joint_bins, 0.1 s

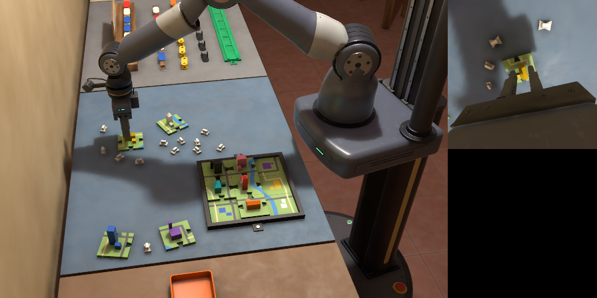R joints 23 66 55 0 59 -13, 606 -232 895, 0 1 -100, -19 -98 -1, 26. Torso joints 589. Base. Camera 753 916 1768, -27 -71 -64, -93 36 -1

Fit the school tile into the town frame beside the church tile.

128 130 127 128 126 128 60 128 128 128 128
